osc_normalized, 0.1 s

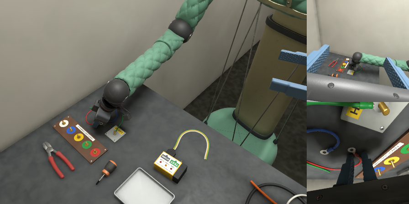R 858 -202 796, 36 -34 -87, 69 72 1, 17. L 626 285 1271, 41 -91 -7, -91 -40 -11, 110. Camera 1057 433 1585, -42 -54 -73, -79 61 0

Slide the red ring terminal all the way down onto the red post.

[0.000, 0.000, 0.000, 0.000, 0.000, 0.000, 1.00, 0.000, 0.000, 0.000, 0.000, 0.000, 0.000, -1.00]
